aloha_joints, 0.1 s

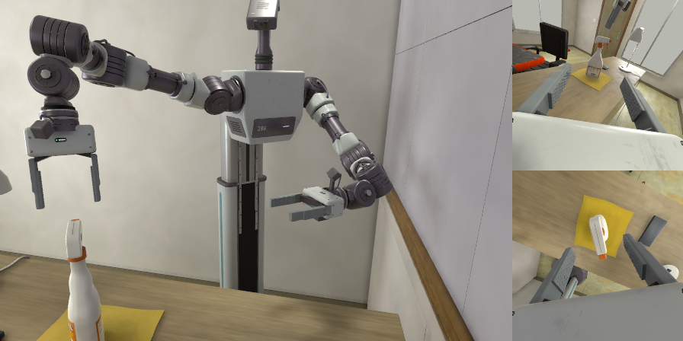R joints 149 74 -146 61 -84 14 -101, 419 -678 326, 24 -3 -97, -12 -99 0, 84. L joints 49 1 -49 63 -51 24 27, 510 -241 250, -12 -99 -1, -99 12 0, 86. Torso joints 783. Camera 1113 -696 551, -82 51 -26, 53 85 1
[0.848, 0.021, -0.857, 1.099, -0.897, 0.427, 0.471, 0.83, 2.607, 1.295, -2.549, 1.070, -1.471, 0.240, -1.761, 0.80, 0.783]

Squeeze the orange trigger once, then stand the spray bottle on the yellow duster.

[0.847, 0.022, -0.856, 1.101, -0.897, 0.426, 0.472, 0.83, 2.607, 1.296, -2.548, 1.072, -1.472, 0.239, -1.760, 0.80, 0.783]
